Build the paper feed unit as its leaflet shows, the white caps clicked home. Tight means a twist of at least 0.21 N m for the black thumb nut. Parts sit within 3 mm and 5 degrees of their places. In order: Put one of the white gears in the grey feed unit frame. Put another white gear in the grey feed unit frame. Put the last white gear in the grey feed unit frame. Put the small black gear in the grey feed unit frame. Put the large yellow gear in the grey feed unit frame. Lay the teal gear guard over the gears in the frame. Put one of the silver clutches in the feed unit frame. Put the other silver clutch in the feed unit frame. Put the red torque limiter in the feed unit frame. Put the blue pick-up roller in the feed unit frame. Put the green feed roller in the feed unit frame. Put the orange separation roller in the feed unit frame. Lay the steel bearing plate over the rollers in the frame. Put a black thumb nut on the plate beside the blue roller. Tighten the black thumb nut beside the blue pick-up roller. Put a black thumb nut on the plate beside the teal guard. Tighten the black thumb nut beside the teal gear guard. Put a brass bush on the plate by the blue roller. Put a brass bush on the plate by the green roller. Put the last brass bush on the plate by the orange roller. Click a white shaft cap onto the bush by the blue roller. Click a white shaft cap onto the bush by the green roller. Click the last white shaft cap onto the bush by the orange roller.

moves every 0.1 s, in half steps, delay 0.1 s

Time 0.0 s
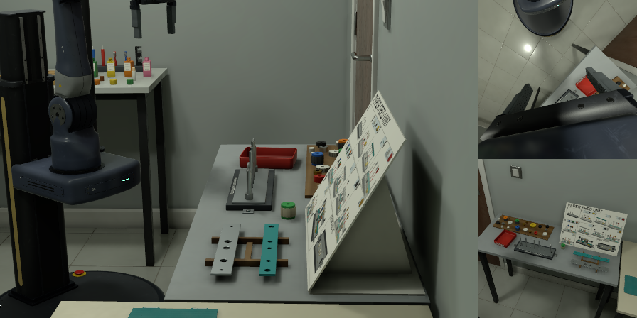C515 R447559773499600500565500576110e383527821

hold
B502498502
B506494507
R499500497 B513488513
B520482520
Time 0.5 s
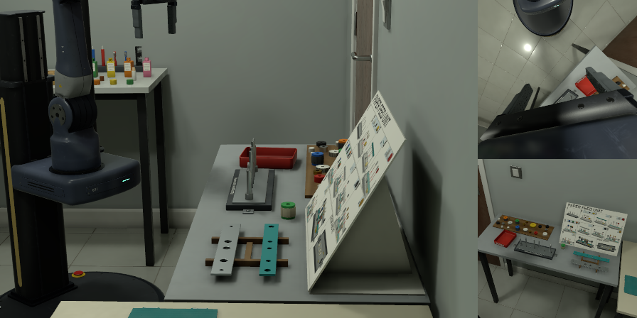C515 R448559772499600500564500577110e383527819

B526477527
B532473532
B537468537
B542464543
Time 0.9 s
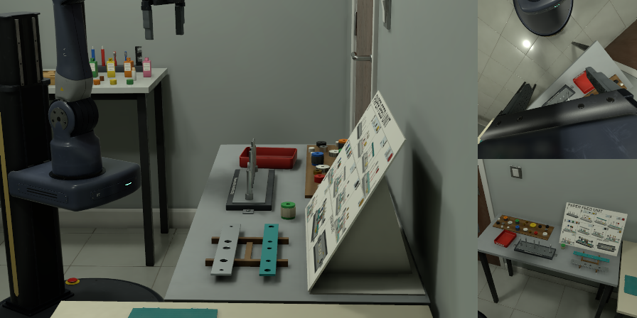C515 R456559763499600500557500582110e386527806

B546460547
B549458549
B551457551
B554455554
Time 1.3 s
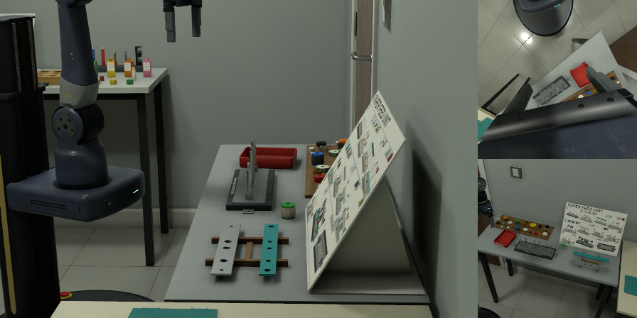C515 R469559750499600500545500589110e394527784

B555454555
B554455554
B551457552
B550458550
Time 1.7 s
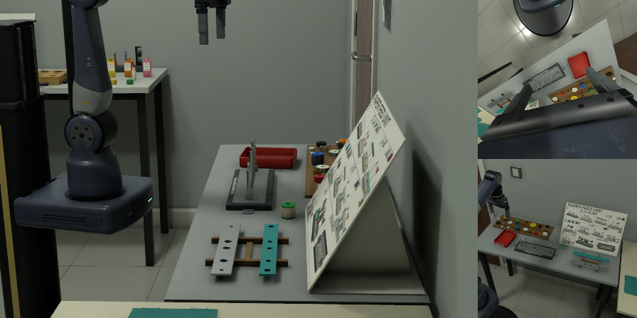C515 R488559738499600500530500595110e408527759

B547460547
B543463544
B538467539
B533471534
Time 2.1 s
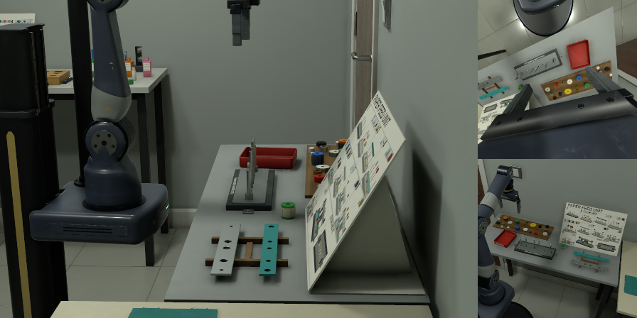C515 R505559729499600500516500599110e423527739

B528475529
B522480523
B516486516
B509492509
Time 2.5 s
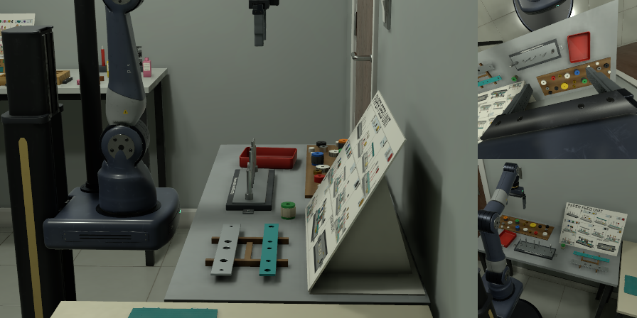C515 R515559726499600500508500600110e434527728

hold
hold
hold
hold
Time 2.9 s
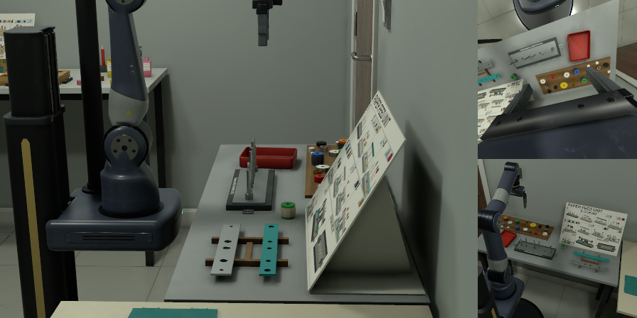C515 R516559726499600500507500600110e436527726

R507514500500504500460
R517532499500510500460
R531554501500520500460
R540574500500530500460
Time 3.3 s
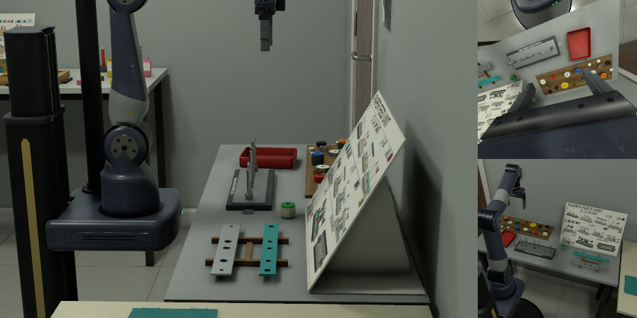C515 R518564726499600500513500599092e437527726

R551592502500540500460
R557602501501550498467
R561608502501556498500
R558604502501556498500
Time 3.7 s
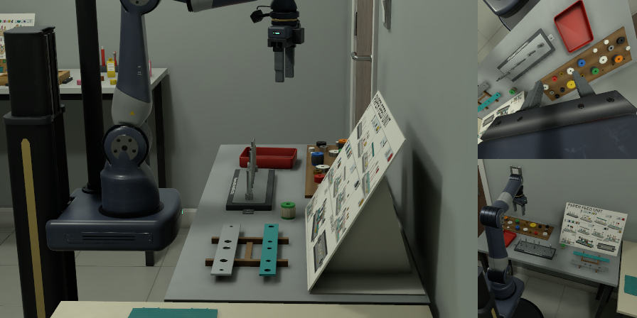C515 R530585726499600500544500590056e444528726

R558604502499554497500
R555600503499550497500
R551590502501544498500
R544576502501536498500
